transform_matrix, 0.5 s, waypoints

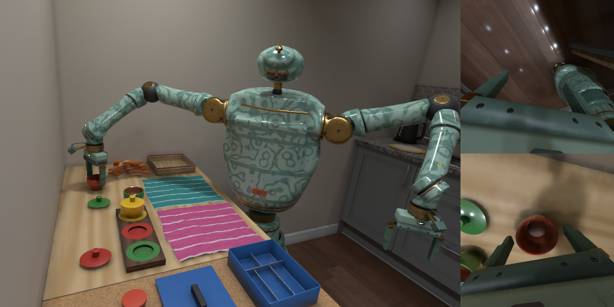R 294 -678 50, 0 -1 -100, -35 -94 0, 101. L 286 497 76, 0 0 -100, 0 -100 0, 110. Base. Camera 1156 176 537, -92 -29 -28, -33 94 10
right matrix: 0.938 -0.346 0.002 0.294 -0.346 -0.938 -0.005 -0.678 0.004 0.004 -1.000 0.050; gripper: 0.101
left matrix: 1.000 0.000 -0.001 0.286 0.000 -1.000 0.000 0.497 -0.001 0.000 -1.000 0.076; gripper: 0.110
base: 0.000 0.000 0.000

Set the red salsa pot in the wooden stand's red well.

right matrix: 0.938 -0.346 0.003 0.294 -0.346 -0.938 -0.009 -0.678 0.006 0.007 -1.000 0.031
left matrix: 1.000 0.000 0.000 0.286 0.000 -1.000 0.000 0.497 0.000 0.000 -1.000 0.076
